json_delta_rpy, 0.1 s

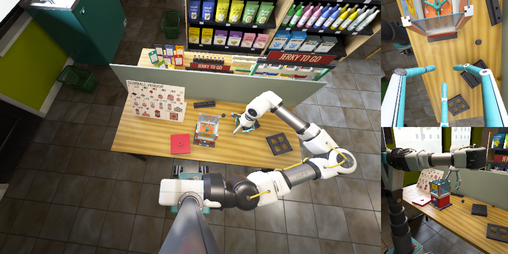R 385 -303 254, 0 -1 -100, 69 -73 0, 54, tips 0 -34 199, 29 17 199, -29 17 199. Base. Camera 58 -8 1125, 36 2 -93, 3 -100 -1

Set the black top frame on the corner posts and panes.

{"arm": {"position": {"x": 0.7, "y": -21.1, "z": -11.1}, "rotation": {"roll": 0.0, "pitch": 0.4, "yaw": -3.7}}}
